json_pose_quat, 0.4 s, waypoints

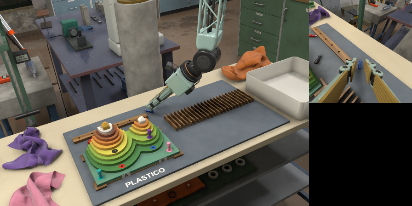R 905 214 61, 68 18 -71, 26 -97 0, 28. Camera 116 1029 751, 59 -62 -52, -75 -65 -9
{"arm": {"position": [0.905, 0.214, 0.061], "rotation": [0.051, -0.916, -0.120, -0.380], "gripper": 0.028}}

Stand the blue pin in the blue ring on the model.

{"arm": {"position": [0.914, 0.216, 0.039], "rotation": [0.053, -0.915, -0.124, -0.380]}}
